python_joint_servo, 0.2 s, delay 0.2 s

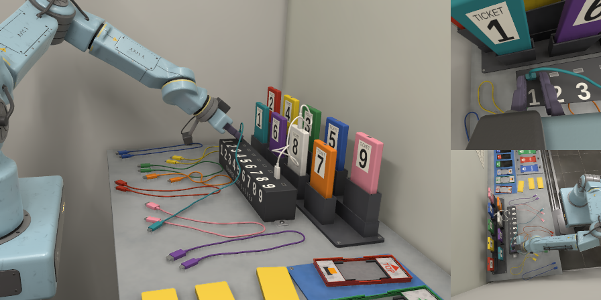R joints -79 68 -60 100 -67 -14 138, 601 358 887, 77 0 -64, 0 -100 0, 21. Torso joints 521. Base. Camera 254 -732 1212, 27 91 -31, 96 -27 3
arm.servo_j([-1.375, 1.188, -1.051, 1.744, -1.162, -0.238, 2.414])
arm.gripper.move(0.021)
torso.move(0.521)
base.move(0.000, 0.000, 0.000)

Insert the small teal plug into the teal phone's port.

arm.servo_j([-1.381, 1.075, -0.987, 1.792, -1.401, -0.181, 2.542])
